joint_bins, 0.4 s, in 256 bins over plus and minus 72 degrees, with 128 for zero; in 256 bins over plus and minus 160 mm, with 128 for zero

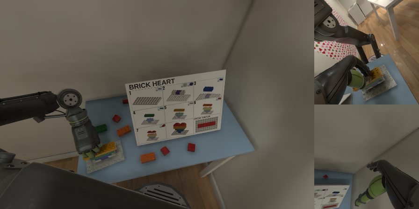R joints 109 17 -59 64 -117 104 -141, 585 -109 550, -1 0 -100, 100 0 -1, 96, tips 15 -12 123, 21 106 124, 4 106 125, -13 107 122, -28 104 102. L joints 18 81 -45 122 104 -83 -110, 207 314 102, 0 0 -100, 80 60 0, 0, tips 15 -40 123, 23 -55 124, 6 -54 124, -10 -40 65, -21 -39 59. Torso joints 471. Base. Camera 94 20 650, 58 15 -80, 25 -97 0

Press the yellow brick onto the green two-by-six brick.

128 127 128 127 128 128 127 255 128 128 128 128 128 128 128 128 128 128 128 128 128 128 128 126 125 126 124 125 129 126 15 128 129 128 128 127 129 128 128 128 128 128 128 128 128 128 128 128 128 128
